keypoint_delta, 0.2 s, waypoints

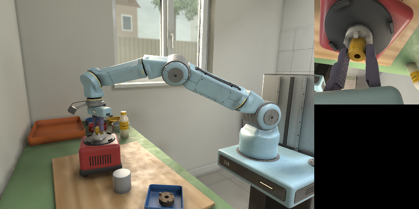R -254 233 768, 0 100 0, -81 0 59, 28. Base. Camera 1277, 0 18 98, 100 1 0

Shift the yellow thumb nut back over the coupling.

R498494492481500519519500481
